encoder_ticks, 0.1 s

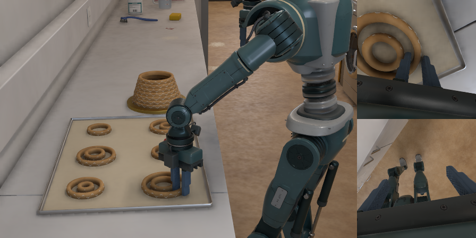R joints 98 50 -82 133 -77 97 -96, 314 -161 222, 0 0 -100, 0 -100 0, 110. L joints 64 123 -107 101 -81 49 -126, 101 624 19, 0 0 -100, -99 13 0, 22. Torso joints 482. Base. Camera -583 1612 689, 53 -76 -37, -82 -57 -1
3163,2618,1114,3557,1176,3149,952,110,2773,3452,829,3197,1128,2609,618,22,482,0,0,2048

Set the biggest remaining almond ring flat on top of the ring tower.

3163,2618,1114,3557,1176,3149,952,110,2773,3449,826,3194,1127,2605,619,22,482,0,0,2048
